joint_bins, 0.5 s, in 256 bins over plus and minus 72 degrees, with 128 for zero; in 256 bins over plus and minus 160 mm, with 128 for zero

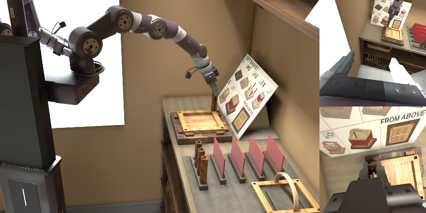R joints 45 64 32 33 -22 30 42, 466 -654 997, 14 -40 -90, -94 -35 1, 21. L joints -14 -13 65 117 124 51 10, 336 -29 1169, 37 -75 -54, -90 -44 -1, 94. Torso joints 902. Base. Camera -1215 -792 1762, 87 21 -45, 24 -97 0

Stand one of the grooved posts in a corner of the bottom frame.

128 128 128 128 128 127 128 106 128 128 128 128 128 128 128 255 128 128 128 128
